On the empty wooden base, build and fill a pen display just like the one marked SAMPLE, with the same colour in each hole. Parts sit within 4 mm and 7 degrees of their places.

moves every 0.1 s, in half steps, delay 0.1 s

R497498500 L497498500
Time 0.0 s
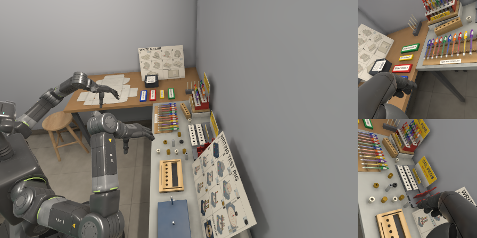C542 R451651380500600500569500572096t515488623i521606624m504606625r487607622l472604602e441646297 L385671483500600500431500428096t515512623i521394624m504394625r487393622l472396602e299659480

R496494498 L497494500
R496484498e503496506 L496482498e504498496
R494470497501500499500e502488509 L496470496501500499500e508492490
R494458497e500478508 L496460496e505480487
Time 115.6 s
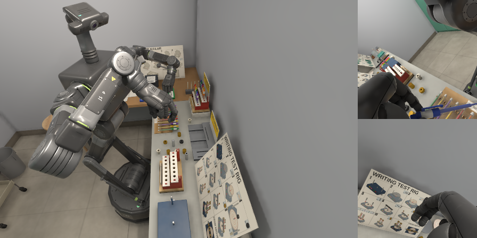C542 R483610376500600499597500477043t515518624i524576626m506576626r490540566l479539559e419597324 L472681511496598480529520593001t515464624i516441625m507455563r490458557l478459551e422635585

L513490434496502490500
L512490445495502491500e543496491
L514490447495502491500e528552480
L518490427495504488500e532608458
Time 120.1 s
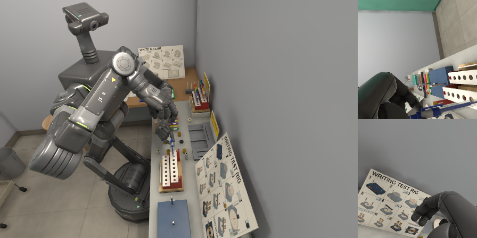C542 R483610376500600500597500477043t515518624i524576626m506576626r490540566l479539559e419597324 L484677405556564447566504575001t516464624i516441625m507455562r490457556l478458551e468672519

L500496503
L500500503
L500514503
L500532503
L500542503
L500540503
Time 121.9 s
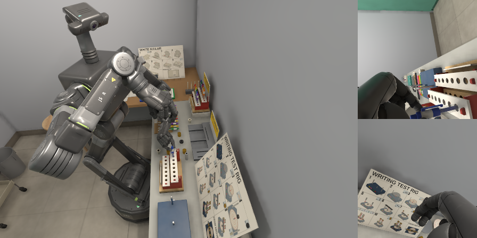C542 R483610376500600500597500477043t515518624i524576626m506576626r490540566l479539559e419597324 L484690405556564447566504575002t516464624i516441625m507455562r490457556l478458551e464675522

Lt500502500i500498500
Lt501502500i500498500
hold
Lt500503500m500500502r500501502l500501501
Lm500501507r500502506l501503503
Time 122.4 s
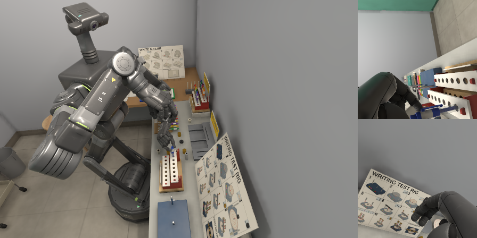C542 R483610376500600500597500477043t515518624i524576626m506576626r490540566l479539559e419597324 L484690405556564447566504575006t516467624i516438625m507455562r490457556l478458551e464675522

Lt499502500i499499500m500501505r500500505l501502506
Lm500503505r500501503l501501504
Lm500502504r500500502
Lr500500502l500500502
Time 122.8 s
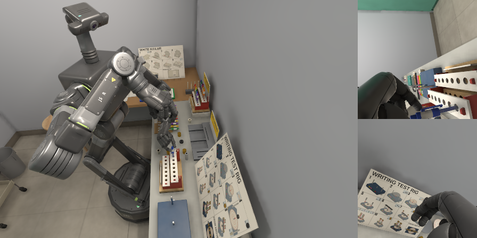C542 R483610376500600500597500477043t515518624i524576626m506576626r490540566l479539559e419597324 L484690405556564447566504575008t515470624i515436625m507458570r490459562l479460556e464675522

L500494503m500500502r500500502
L500478503m500499502r500500502l500500502
L501462507500500503500r500500502
L500462530500498508500l501500501e503492519
L500472559498496513500m499499501r500501501l501500501
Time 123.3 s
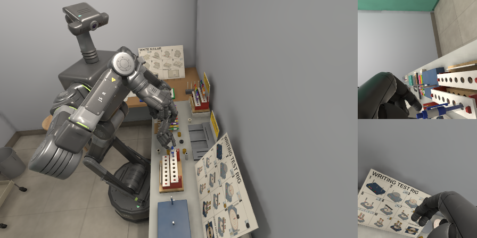C542 R483610376500600500597500477043t515518624i524576626m506576626r490540566l479539559e419597324 L485686406555565447566505575008t515470624i515436625m507458573r490459564l478460558e465674522

L499492588498492518500m499499501r500501501
L499508603497492524500
L499518609497492524500
L502518609497490524500m500500501
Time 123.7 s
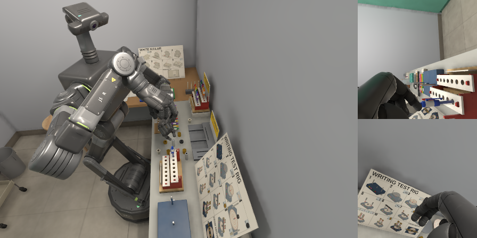C542 R483610376500600500597500477043t515518624i524576626m506576626r490540566l479539559e419597324 L484684422549571449562514578008t515470624i515436625m506457574r490460566l479460559e462671537

L501518610499490525500
L501518608499492525500e457446599
L501518608497492524500
L502518609497490524500
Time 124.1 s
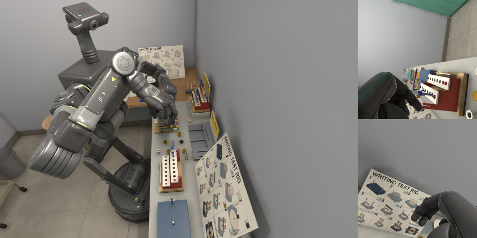C542 R483610376500600500597500477043t515518624i524576626m506576626r490540566l479539559e418597324 L484688445539578450553525581008t515470624i515436625m506457574r490460566l479460559e454661559

L502518609499490525500
L501520608497490527500
L501520608497490527500
L501520608499492525500
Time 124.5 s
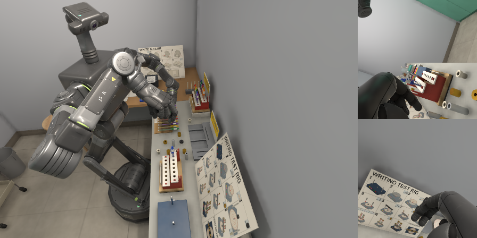C542 R483610376500600500597500477043t515518624i524576626m506576626r490540566l479539559e418597324 L483693467528583451541536584008t515470624i515436625m506457574r490460566l479460559e443647575

L501520608499492525500
L501520608497492527500
L502518606496490525500
L502518606497490524500
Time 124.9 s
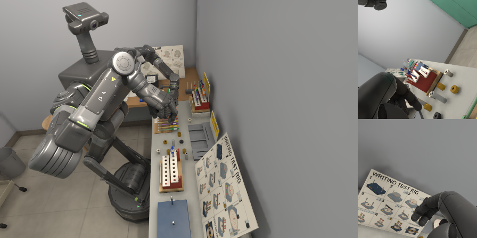C542 R483610376500600500597500477043t515518624i524576626m506576626r490540566l479539559e418597324 L483697490516586451529544585008t515470624i515436625m506457574r490460566l479460559e435635583

L502520606499490525500e478476512
L501520608499492525500e470506506
L499522606497492527500e465528500
L499522606497492527500e465542494
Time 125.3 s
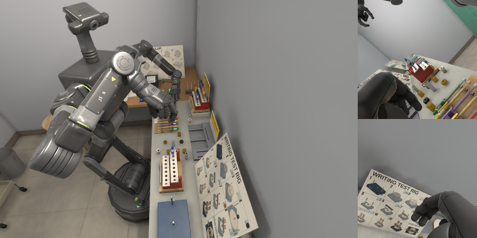C542 R483610376500600500597500477043t515518624i524576626m506576626r490540566l479539559e418597324 L483701513504586449515550586008t515470624i515436625m506457574r490460566l479460559e431630586

L499522609500490527500e468554489
L499524606500492527500e484550485
L498528596499492525500
L499532579500494521500
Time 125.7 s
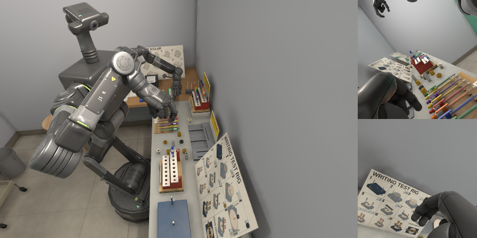C542 R483610376500600500597500477043t515518624i524576626m506576626r490540566l479539559e419597324 L482705536493585447500553585008t515470624i515436625m506457574r490460566l479460559e425639584

L498538545501496513500
L499538514501500507500
L499526499
hold
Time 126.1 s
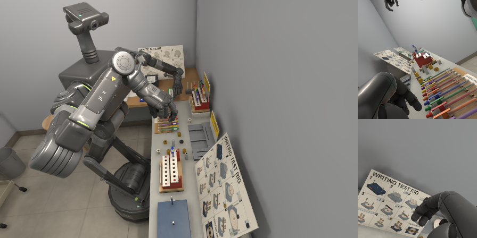C542 R483610376500600500597500477043t515518624i524576626m506576626r490540566l479539559e419597324 L482713547486583446492553584008t515470624i515436625m506457574r490460566l479460559e428646580

hold
hold
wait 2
L500500497
L500500494
